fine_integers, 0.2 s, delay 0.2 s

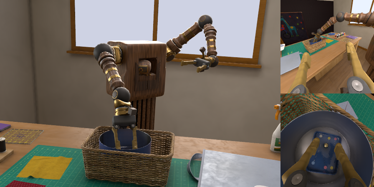R 686 -519 963, 57 -24 -79, -39 -92 0, 44. L 417 84 1191, 9 -99 -7, -98 -10 18, 100. Camera 1472 -1055 1414, -77 58 -25, 59 80 3
68645,-51878,96292,27981,-5679,9640,4445,41654,8368,119129,14035,-10688,11112,10000

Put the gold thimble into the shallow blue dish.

64534,-50020,104553,27778,-5566,10173,8199,41625,8396,119140,14043,-10693,11132,10000
